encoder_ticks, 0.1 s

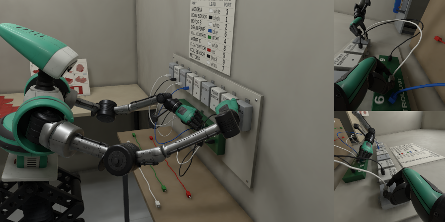R joints 78 39 -7 48 101 -86 -101, 678 -362 1126, 72 39 -58, -7 86 50, 3, tips 18 34 124, 18 59 126, 6 45 63, -10 44 55, -22 42 51. L joints 69 9 -45 74 60 -48 -59, 678 -99 975, 67 -20 -71, 2 97 -26, 4, tips 14 -33 124, 16 -59 126, 7 -45 62, -10 -43 55, -22 -42 50. Torso joints 207. Base. Camera 143 -1232 1522, 30 89 -34, 95 -32 1
2938,2493,1967,2594,3194,1066,894,3,18,34,124,18,59,126,6,45,63,-10,44,55,-22,42,51,2832,2145,1532,2890,2727,1499,1372,4,14,-33,124,16,-59,126,7,-45,62,-10,-43,55,-22,-42,50,207,0,0,2048

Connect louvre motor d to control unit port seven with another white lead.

2945,2490,1964,2584,3192,1064,890,3,18,34,124,17,60,126,6,45,63,-10,43,56,-22,42,51,2832,2143,1532,2886,2730,1500,1367,5,14,-32,124,16,-60,126,7,-45,62,-10,-43,56,-22,-42,50,207,0,0,2048
